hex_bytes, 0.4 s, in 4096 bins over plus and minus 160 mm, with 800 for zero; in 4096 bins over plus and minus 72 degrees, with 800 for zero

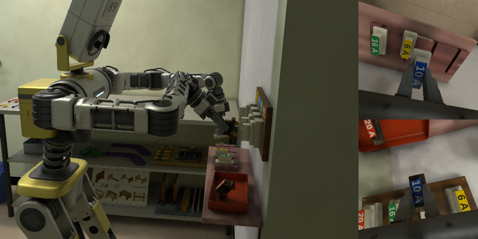R 161 351 1202, 74 66 -8, 11 0 99, 17. L 187 451 1481, 22 98 -1, 4 0 100, 17. Camera 576, 1 27 96, 100 -2 0

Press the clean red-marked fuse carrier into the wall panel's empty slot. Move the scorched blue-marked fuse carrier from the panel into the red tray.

A9075EA268029C8800FFF7EC5666DB81563F814FFF
